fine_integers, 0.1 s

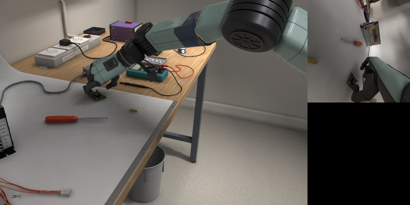R 615 498 34, 55 17 -82, -25 97 3, 31, tips 15 16 108, 16 79 109, 6 43 75, -9 41 66, -21 39 59. Camera -218 692 448, 80 -37 -48, -42 -91 2
61455,49771,3357,-3046,25181,1419,3052,1539,1550,10787,1614,7879,10852,648,4325,7454,-946,4065,6613,-2129,3945,5931

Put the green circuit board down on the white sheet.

61774,49744,2955,-3039,25186,1407,3075,1526,1587,10859,1614,7893,10856,647,4316,7453,-948,4071,6624,-2112,3944,5934
